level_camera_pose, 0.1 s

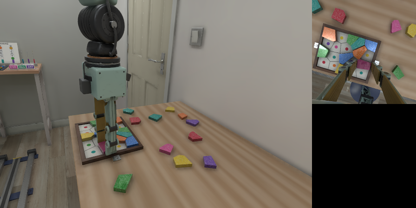R -137 318 456, 0 100 0, 61 0 -80, 61. Camera 356, 3 37 93, 100 -7 0
R466579364500600500561500420061

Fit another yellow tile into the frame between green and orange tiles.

R466578364
